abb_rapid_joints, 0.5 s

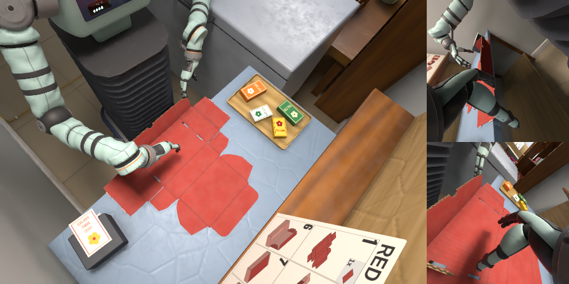R joints 32 21 -12 92 95 -111 -19, 468 -134 81, 0 -1 -100, 10 100 -1, 81, tips 13 -11 103, 18 89 104, 3 89 106. L joints -7 39 -35 133 38 -60 -7, 288 129 24, 31 4 -95, -41 91 -9, 81, tips 13 11 103, 18 -89 104, 4 -90 105. Torso joints 266. Base. Camera 727 -234 903, -22 30 -93, 65 75 9
T_ROB_R: MoveAbsJ [31.8,21.0,-12.0,91.7,95.5,-111.5,-19.3], vmax, fine, tool0;
T_ROB_R: g_MoveTo 80.6;
T_ROB_R: Set_thumb [12.8,-10.7,103.1];
T_ROB_R: Set_index [17.9,88.9,103.9];
T_ROB_R: Set_middle [3.4,89.2,105.5];
T_ROB_L: MoveAbsJ [-7.1,39.2,-34.7,132.6,38.2,-60.2,-7.2], vmax, fine, tool0;
T_ROB_L: g_MoveTo 80.6;
T_ROB_L: Set_thumb [13.1,10.8,103.2];
T_ROB_L: Set_index [17.8,-89.3,104.1];
T_ROB_L: Set_middle [3.7,-89.5,105.0];
Set_torso [265.8];
Set_base [0.0,0.0,0.0];

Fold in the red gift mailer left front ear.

T_ROB_R: MoveAbsJ [31.8,16.7,-11.3,80.7,88.2,-104.5,-32.0], vmax, fine, tool0;
T_ROB_R: Set_thumb [12.8,-11.0,103.7];
T_ROB_R: Set_index [18.2,89.7,103.9];
T_ROB_R: Set_middle [3.4,89.4,105.5];
T_ROB_L: MoveAbsJ [-5.6,34.2,-37.3,131.1,35.2,-63.5,-5.8], vmax, fine, tool0;
T_ROB_L: Set_thumb [12.7,10.3,103.6];
T_ROB_L: Set_index [17.8,-89.0,104.3];
T_ROB_L: Set_middle [3.5,-89.3,105.3];
Set_base [0.2,0.0,0.0];
